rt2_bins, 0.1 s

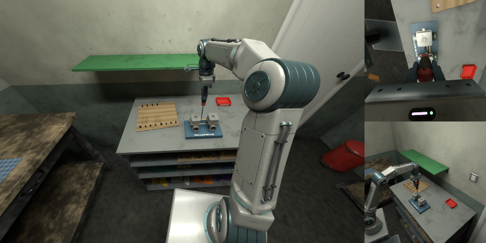R 572 119 297, 0 -6 -100, 98 18 -1, 31. Camera 4 161 672, 69 9 -72, 13 -99 0

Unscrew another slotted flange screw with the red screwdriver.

0 128 128 128 128 127 85 203
